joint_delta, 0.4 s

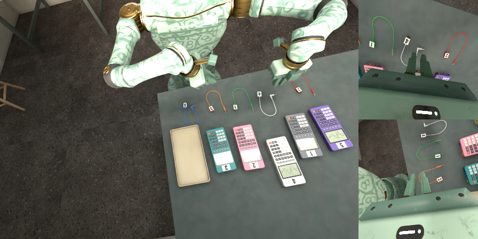R joints 111 14 -64 97 -106 98 141, 503 80 926, -15 57 -81, 99 9 -12, 12. L joints 121 65 -77 110 153 -138 -73, 520 334 876, -2 1 -100, -13 99 1, 12. Torso joints 95. Camera 883 18 1481, -37 -12 -92, 4 99 -14

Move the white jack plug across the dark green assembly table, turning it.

R538504508542504495543500 L547526507543536483534500 T457
